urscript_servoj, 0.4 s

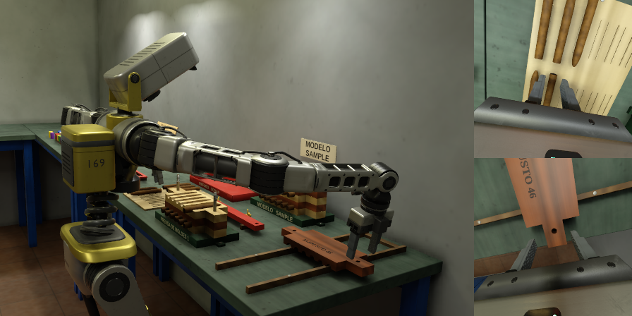R joints 79 60 -80 47 -83 90 -104, 490 -513 938, 0 20 -98, 100 0 0, 68. L joints 89 100 -101 117 -99 68 18, 332 454 920, 19 0 -98, 0 -100 0, 30. Torso joints 431. Base. Camera -403 -1316 1400, 52 83 -19, 85 -53 3
servoj([1.3864, 1.0455, -1.3909, 0.8198, -1.4535, 1.5688, -1.8098]) # right
rq_move(98) # right
servoj([1.5460, 1.7507, -1.7579, 2.0406, -1.7218, 1.1944, 0.3155]) # left
rq_move(185) # left
set_torso([0.431])
set_base([0.000, 0.000, 0.0000])

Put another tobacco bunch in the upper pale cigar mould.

servoj([1.5198, 1.7380, -1.7809, 2.0314, -1.7421, 1.1501, 0.3207]) # left
